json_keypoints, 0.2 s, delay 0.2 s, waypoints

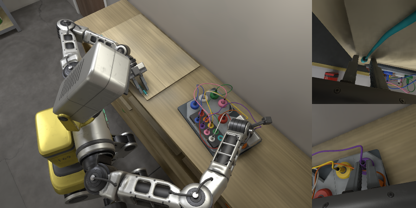R 646 -218 73, 61 8 -79, 12 -99 -1, 11. L 311 173 24, 19 -81 -56, 97 23 0, 24. Base. Camera 157 -435 928, 17 48 -86, 94 -35 -1
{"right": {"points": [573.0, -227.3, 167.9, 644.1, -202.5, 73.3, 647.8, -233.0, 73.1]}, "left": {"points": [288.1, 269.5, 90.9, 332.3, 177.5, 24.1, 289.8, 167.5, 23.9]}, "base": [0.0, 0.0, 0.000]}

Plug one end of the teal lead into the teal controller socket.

{"right": {"points": [574.3, -227.7, 146.9, 644.8, -207.8, 51.3, 647.1, -227.7, 51.0]}, "left": {"points": [288.8, 269.4, 90.6, 321.0, 174.7, 23.6, 301.6, 170.2, 23.5]}}
